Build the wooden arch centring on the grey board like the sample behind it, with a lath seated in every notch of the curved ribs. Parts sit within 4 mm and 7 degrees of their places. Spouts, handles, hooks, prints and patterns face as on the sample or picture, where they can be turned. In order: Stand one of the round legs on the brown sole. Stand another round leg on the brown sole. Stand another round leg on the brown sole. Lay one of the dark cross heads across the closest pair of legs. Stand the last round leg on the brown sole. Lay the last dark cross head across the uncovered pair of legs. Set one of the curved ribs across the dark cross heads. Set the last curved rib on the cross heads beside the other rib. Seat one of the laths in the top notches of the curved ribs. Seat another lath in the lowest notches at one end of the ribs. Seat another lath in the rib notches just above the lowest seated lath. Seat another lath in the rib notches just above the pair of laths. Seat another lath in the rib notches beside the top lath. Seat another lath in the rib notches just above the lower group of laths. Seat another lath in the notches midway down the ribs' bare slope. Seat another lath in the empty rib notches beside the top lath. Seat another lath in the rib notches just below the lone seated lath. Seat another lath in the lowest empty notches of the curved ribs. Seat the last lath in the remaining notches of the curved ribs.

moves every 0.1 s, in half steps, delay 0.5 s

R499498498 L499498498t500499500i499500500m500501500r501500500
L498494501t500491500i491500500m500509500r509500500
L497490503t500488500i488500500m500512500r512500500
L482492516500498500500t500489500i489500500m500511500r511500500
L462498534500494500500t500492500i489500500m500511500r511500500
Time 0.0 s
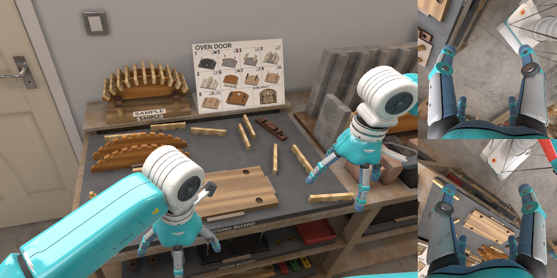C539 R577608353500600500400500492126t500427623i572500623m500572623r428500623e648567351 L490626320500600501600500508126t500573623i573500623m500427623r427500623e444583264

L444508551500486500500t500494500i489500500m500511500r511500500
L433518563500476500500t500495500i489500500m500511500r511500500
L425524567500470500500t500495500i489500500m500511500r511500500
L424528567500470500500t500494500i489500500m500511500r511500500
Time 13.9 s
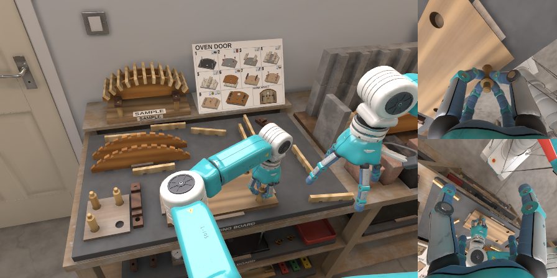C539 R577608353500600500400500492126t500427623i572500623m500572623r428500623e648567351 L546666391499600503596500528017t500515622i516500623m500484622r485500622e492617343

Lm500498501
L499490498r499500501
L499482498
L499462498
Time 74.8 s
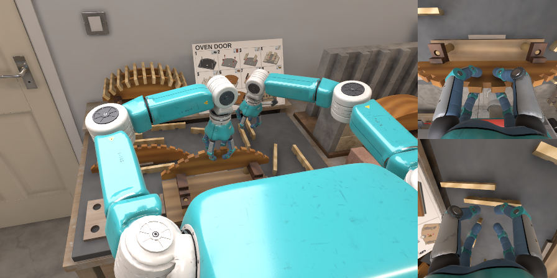C539 R544660473496597525443518420037t500475623i525500623m500525623r475500623e603599416 L512642408501600498552501585032t500522622i522500622m500477623r478500623e447597376

L471440508
L445460518e468462476
L420482527t500503500i503500500m500497500r497500500e453470468
L407498533502500499500e449494469
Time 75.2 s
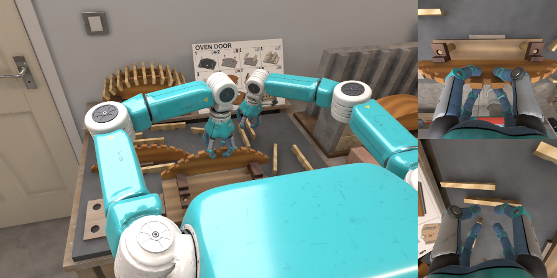C539 R544660473496597525443518420037t500475623i525500623m500525623r475500623e603599416 L512639408501600498552501585032t500523623i523500623m500477623r477500623e448595376

L404510534e453516474
L404518534e457516475
L407522533502498501500e462518476
L407526533
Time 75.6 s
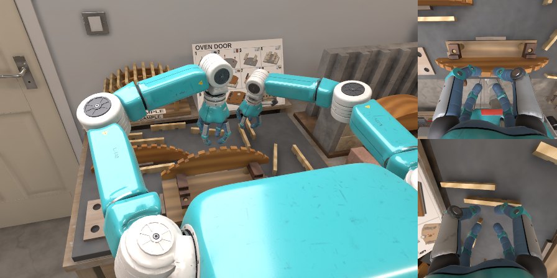C539 R544660473496597525443518420037t500475623i525500623m500525623r475500623e603599416 L505628411501600499552501585032t500523623i523500623m500477623r477500623e445588374

L407528533
L407530533
L411532531
L413536529
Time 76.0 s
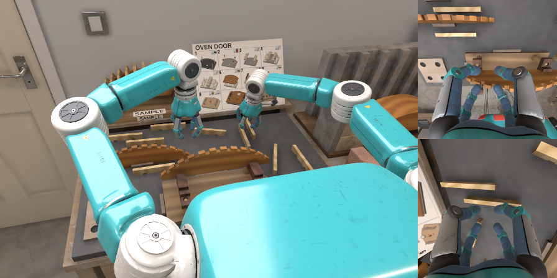C539 R544660473496597525443518420037t500475623i525500623m500525623r475500623e603599416 L485630418501600499552500585038t500526623i526500623m500474623r474500623e435589367

L416536528502500501500
L432536524
L449530517
L474522510
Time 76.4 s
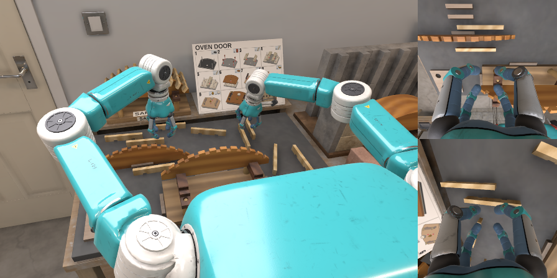C539 R544660473496597525443518420037t500475623i525500623m500525623r475500623e603599416 L464636426501600500551500586038t500526623i526500623m500474623r474500623e428593363

L490512503
hold
hold
hold
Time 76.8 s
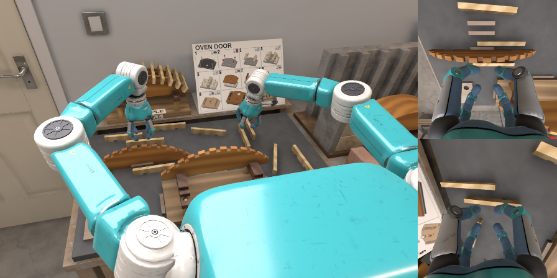C539 R544660473496597525443518420037t500475623i525500623m500525623r475500623e603599416 L446645432500600501551499586038t500526623i526500623m500474623r474500623e426597362

hold
hold
L501504498
L501514498
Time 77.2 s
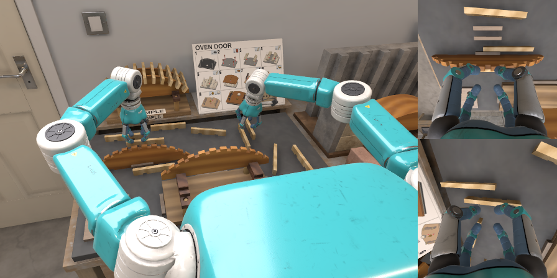C539 R544660473496597525443518420037t500475623i525500623m500525623r475500623e603599416 L443648433500600501551499586038t500526623i526500623m500474623r474500623e426599362

L502532499
L502546499
L502552499
L501546498t500495500i495500500m500503500r504500500
L499530498m500504500
L499516498t500495500i495500500r505500500
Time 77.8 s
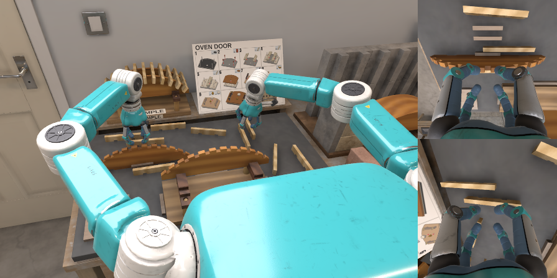C539 R544660473496597525443518420037t500475623i525500623m500525623r475500623e603599416 L443651433500600501551499586038t500526623i526500623m500474623r474500623e426600362

L502506499t500495500i494500500m500504500r505500500
Lt500495500i494500500m500504500r505500500
Lt500495500i494500500m500504500r505500500
Lt500495500i494500500m500504500r505500500
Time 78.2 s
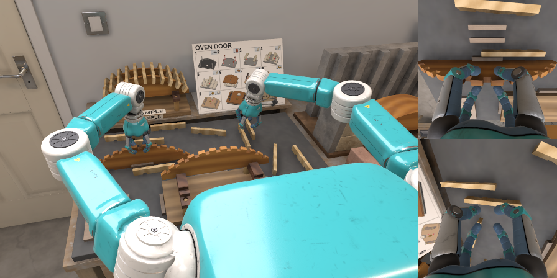C539 R544660473496597525443518420037t500475623i525500623m500525623r475500623e603599416 L443662433500600501551499586035t500523623i524500623m500475623r476500623e426605363

Lt500494500i494500500m500504501r505500500
Lt500500499i499500499m500504500r500500499
Lt500492496i488500494m500510496r511500495
L499496498t500480488i472500481m500526483r528500482
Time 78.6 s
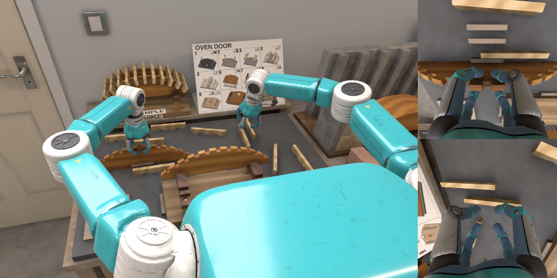C539 R544660473496597525443518420037t500475623i525500623m500525623r475500623e603599416 L443663434500600501551499586024t500517623i517500624m500480623r481500623e426607363

L499492498t500471478i461500465m500537468r539500467
L499486498t500471476i461500462m500538465r540500464
L501482498t500472477
L501482498t500473478i461500463
L501480498
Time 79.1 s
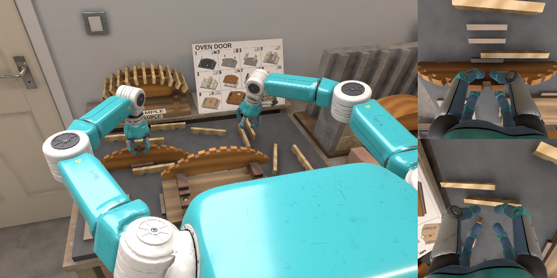C539 R544660473496597525443518420037t500475623i525500623m500525623r475500623e603599416 L443663434500600501551499586018t500514623i514500624m500483624r483500623e426607363

L501474498
L501468498
L501452498
L505434496
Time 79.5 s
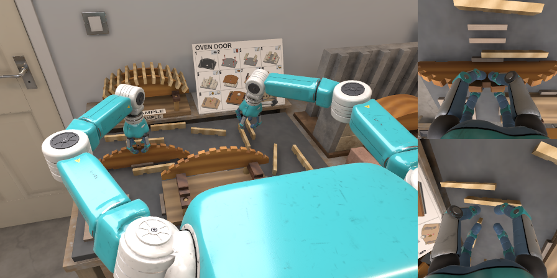C539 R544660473496597525443518420037t500475623i525500623m500525623r475500623e603599416 L443662433500600501551499586013t500511622i512500623m500485622r485500623e426606362

L520414488
L535408478
L548408470
L558414463
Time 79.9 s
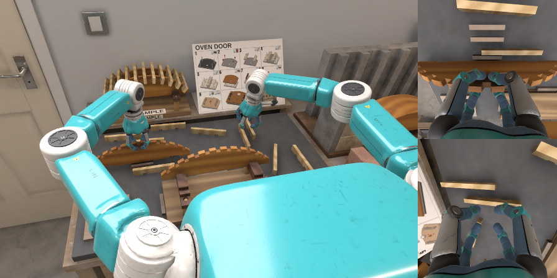C539 R544660473496597525443518420037t500475623i525500623m500525623r475500623e603599416 L443657433500600501551499586013t500511622i512500623m500485622r485500623e426604362

L567424458
L571430457
L574436454
L580442452e514456498
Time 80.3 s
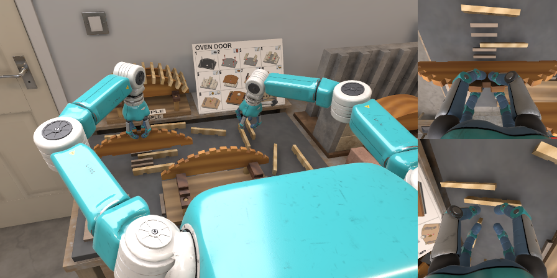C539 R544660473496597525443518420037t500475623i525500623m500525623r475500623e603599416 L447641431500600501551499586013t500511622i512500623m500485622r485500623e426596362

L583450449e518450499
L585454449t500473479m500538464e521456502
L587462448
L589470446
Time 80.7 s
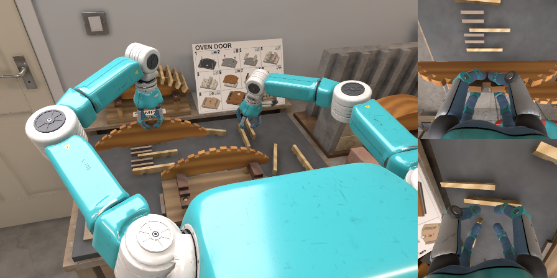C539 R544660473496597525443518420037t500475623i525500623m500525623r475500623e603599416 L461625423500600501551499586013t500511622i512500623m500485622r485500623e427588360

L590480445
L590490445
L590506445
L585524449
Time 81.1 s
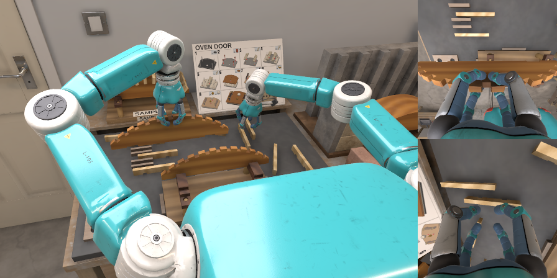C539 R544660473496597525443518420037t500475623i525500623m500525623r475500623e603599416 L478615413500600501551499586013t500511622i512500623m500485622r485500623e430579361

L573548456
L555566466
L535572478
L518564489
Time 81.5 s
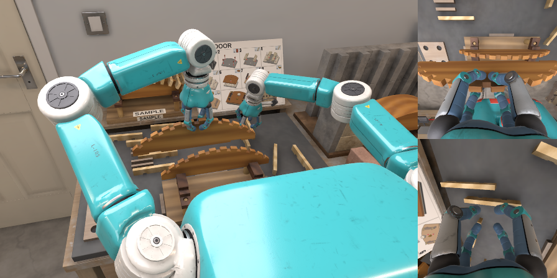C539 R544660473496597525443518420037t500475623i525500623m500525623r475500623e603599416 L498611401500600501551499586013t500511622i512500623m500485622r485500623e438574364

L505542495
L499520498
Lt500474480i461499463m499538463
hold
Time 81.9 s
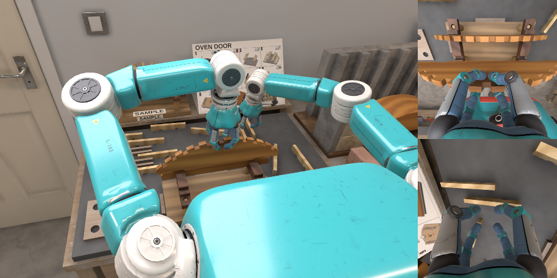C539 R544660473496597525443518420037t500475623i525500623m500525623r475500623e603599416 L514621392500600501551499586013t500511622i512500623m500485622r485500623e445576370

L501496498
hold
hold
hold
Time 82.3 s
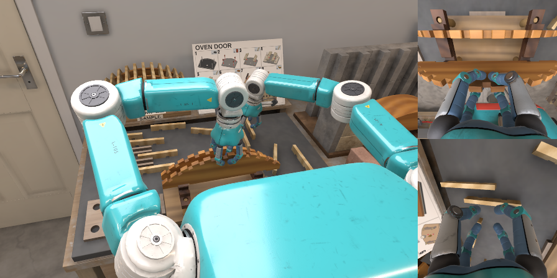C539 R544660473496597525443518420037t500475623i525500623m500525623r475500623e603599416 L516632391501600501551499586013t500511622i512500623m500485622r485500623e446581372

R500506500 L500502500
R501518502499500502500 L501508502498500501500
R500540506 L501516502496502499500
R496556509499500502500 L502520501496502499500
R496562507498500501500 L502520499i461499463m499538462r540499463
R499552502t500504500i496500500m500495500r504500500 L501516498i461499463m499538462r540499463
R500536500i495500500r505500500 L501514498i461499463m499538462r540499463
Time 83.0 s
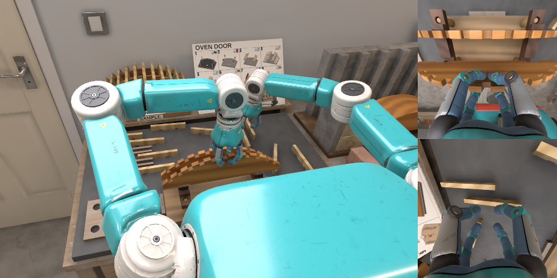C539 R544661473496597525443518420037t500475623i525500623m500525623r475500623e602599416 L516632391501600501551499586013t500511622i512500623m500485622r485500623e446581372

R500520500t500504500i495500500m500494500r505500500 L501514498i461499463m499538462r540499463
Rt500504500i495500500m500494500r505500500 L499514498t500474481i461499464m499538463r539499464
Rt500504500i495500500m500494500r505500500 L499512498i461499464m499538463r540499464
R501496498t500504500i495500500m500494500r506500500 L499510498i461499464m499539463r539499464
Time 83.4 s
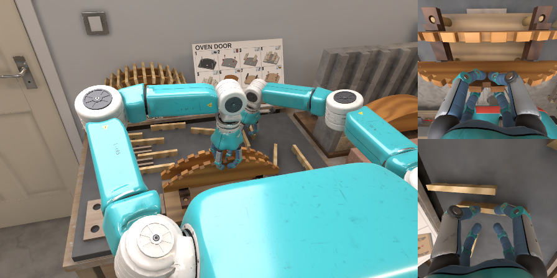C539 R544670475495597523442516420037t500475623i525500623m500525623r475500623e599607415 L516636392501600498552501585013t500511622i512500623m500485622r485500623e446584373

Rt500504501i495500500m500494500r506500500 L501506498t500480487i468499475m499532474r533499475
Rt500505500i499500499m500499499r506500499 L501502498t500493496i487500493m499513493r513500493
Rt500506497i489500495m500489494r510500495 L499500498t500501500i501500500m500499500r499500500
Rt500518488i473500482m500472481r526500482 Lt500502500i502500500m500498500r498500500
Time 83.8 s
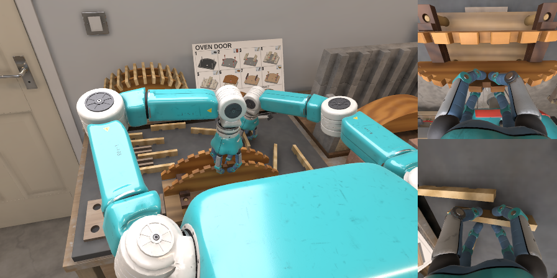C539 R543678475495597523442516420026t500480623i520500623m500519624r480500623e598611415 L516641391501600498552501585013t500511622i512500623m500485622r485500623e446587374

Rt500527479i462500467m500461466r537500467 Lt500502500i503500500m500497500r497500500
Rt500528477i461500464m500461463r538500464 L501500498t500503500i504500500m500496500r496500500
Rt500526479r538500465 L501498498t500508500i509500500m500493500r493500500
Lt500509500m500493500
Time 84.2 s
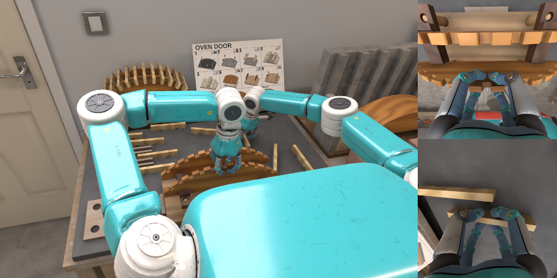C539 R544678475495597523442516420018t500484624i517500624m500516624r484500624e598611415 L516642391501600499552501585014t500512622i512500623m500485622r485500623e446587374

Lt500505500i505500500m500498500r498500500
R499496498t500526480i462500465m500461464
R499492498 L499490498
R501482496 L499482498
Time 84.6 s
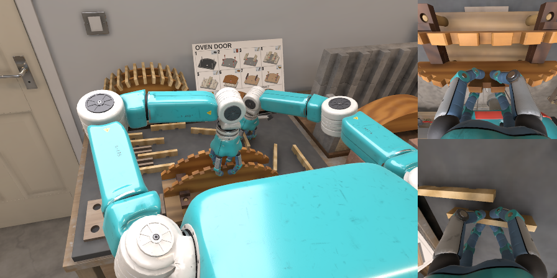C539 R544678475495597523442516420013t500487622i514500622m500513622r487500622e598611415 L516642391501600498552501585021t500515623i516500623m500481623r481500623e446587374

R502462487 L499464498
R502440477 L500446500
R500422463e533446507 L489440505
R496412451500498500500e534436503 L471444515e484470482
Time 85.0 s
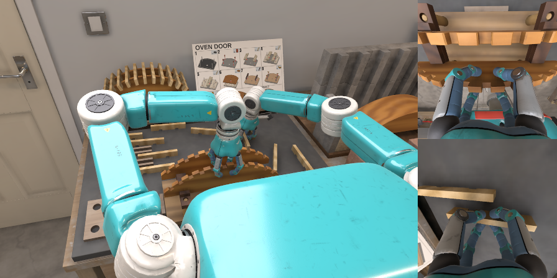C539 R544678475495597523442516420013t500487621i514500622m500513623r487500622e598611415 L516642391501600498552501585034t500523623i523500623m500476623r477500623e446587374

R492410442e529436500 L444460529503500503500e487480485
R486408437500498500500 L424474540504500505500t500502500i502500500m500498500r498500500e459490472
R481418433500498500500 L411494546504500505500
R475420428500498500500 L408506549505500505500i502500500
